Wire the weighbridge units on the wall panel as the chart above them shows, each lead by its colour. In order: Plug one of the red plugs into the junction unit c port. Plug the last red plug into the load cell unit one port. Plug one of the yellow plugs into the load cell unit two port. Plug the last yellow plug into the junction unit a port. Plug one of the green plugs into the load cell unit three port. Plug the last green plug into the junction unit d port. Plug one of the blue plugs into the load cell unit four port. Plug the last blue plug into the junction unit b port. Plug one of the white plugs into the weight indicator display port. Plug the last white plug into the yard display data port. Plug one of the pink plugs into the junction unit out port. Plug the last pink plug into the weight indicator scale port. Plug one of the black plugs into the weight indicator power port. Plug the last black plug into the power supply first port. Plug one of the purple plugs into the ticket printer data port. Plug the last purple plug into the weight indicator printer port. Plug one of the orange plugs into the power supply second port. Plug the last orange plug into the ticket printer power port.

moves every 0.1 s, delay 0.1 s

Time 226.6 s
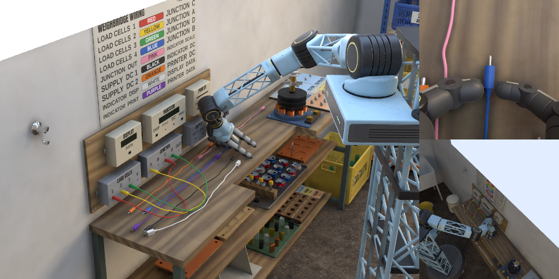C527 R523814840530584545587495451012t500482657i530619662m500516660r470623658e598692804

Ri500505496
Ri500503497r500498501
Rr500498500
Ri500502498r500498500
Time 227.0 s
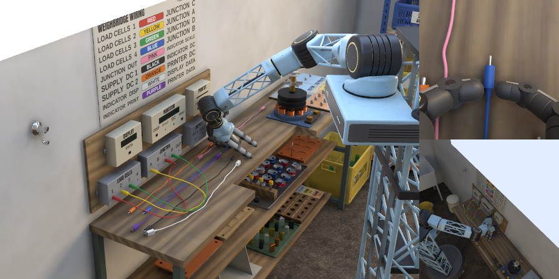C527 R523814839530584545587495451012t500482657i530623658m500516660r470623658e598692804

Rt500503500m500497500r500502498
Rt500505500m500495500r500501499
Rr500501499
Rt500504500m500495500
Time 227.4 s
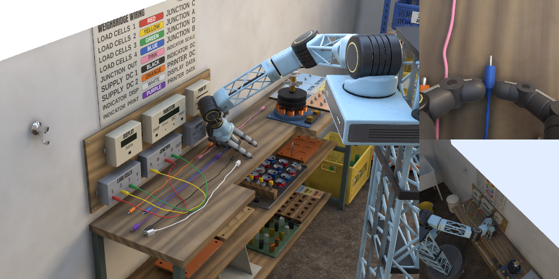C527 R523814840530584545587496451006t500484658i530625657m500514660r470624657e598692804

Rt500501499m500497498
Rt500505497i500495505m500490494r500497503
Rt500509494i500493506m500483489r500493506
Rt500511493i500493506m500482489r500489509
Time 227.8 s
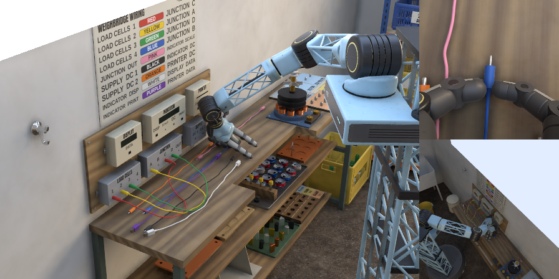C527 R523814840529584545587496451005t500484658i530623659m500513660r470625657e598692804

Rt500512492i500492506m500481488r500490508
Ri500492506r500492506
Ri500492506r500493506
Ri500492505
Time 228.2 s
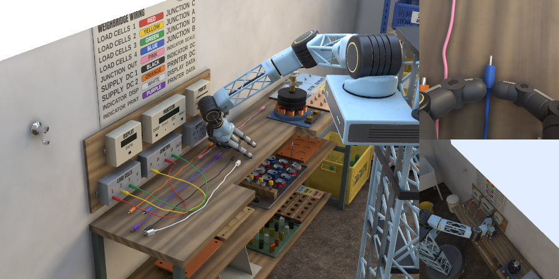C527 R523814840530584545587496451005t500485658i530613666m500513660r470624657e598692804

Ri500492505
Rt500514491i500493504m500477486
R500502500t500520486i500493504m500469477
R500501500t500521485m500468476
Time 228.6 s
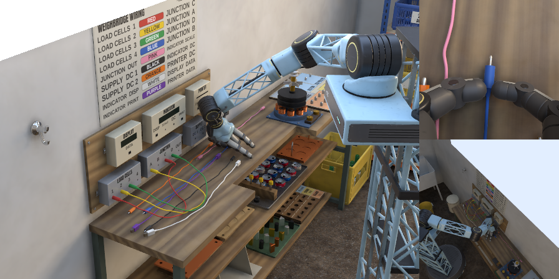C527 R523814840530584545587496451005t500485658i530604672m500513660r470625657e598692804

R500500500t500522484i500495502m500467475
R501499500i500496502
R502498500
R503495499i500496502r500493506
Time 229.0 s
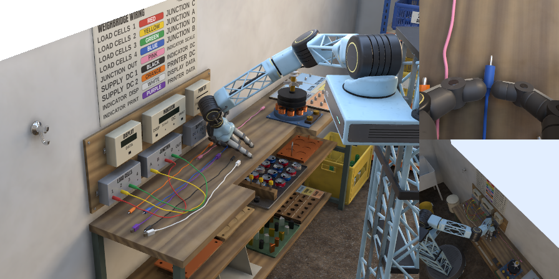C527 R523814839529584545587496451005t500484659i530598675m500512660r470624658e598692804

R508488496t500523483i500497501r500493506e513495504
R513481493502500501500r500492506
R518473492502499501500t500522484i500498500m500469477r500492506
R520468494502497500500t500518487i500496502m500473482r500492506
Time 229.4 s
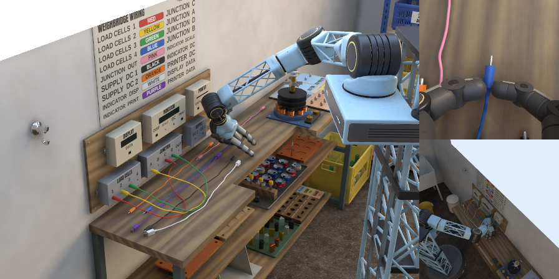C527 R526808838528584547587498451005t500485659i530595676m500512660r470615665e603689805

R522461499503493499500t500516489m500477486r500492505e528468510
R523455503504489499500t500518487i500499501m500474483r500492505e533461510
R525451506505487499500t500520485i500501499m500471479r500496503e536455509
R526450507505487498500t500522483m500468476r500495503e535453506
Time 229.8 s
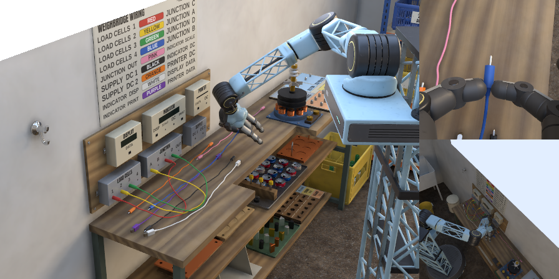C527 R535792837522581554592500461005t500485659i530592678m500512661r470606671e614676810

R526450507505487498500i500502499m500467475r500496502e535452503
R525449508506486498500r500499500e534450500
R526451507506486498500t500523483r500499500e536452497
R526449508506486498500r500497501e538450494
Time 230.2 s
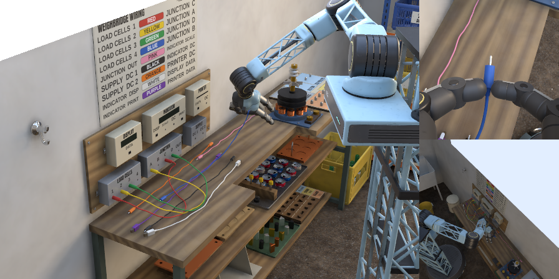C527 R545771840513576564598500480005t500485659i530594676m500512661r470603673e629657811

R526451507505486499500e540451490
R526451508505487499500t500523482r500496502e538448487
R523458506505488499500r500496502e524445485
R519463506505490499500t500522483m500469477r500495502e514443484
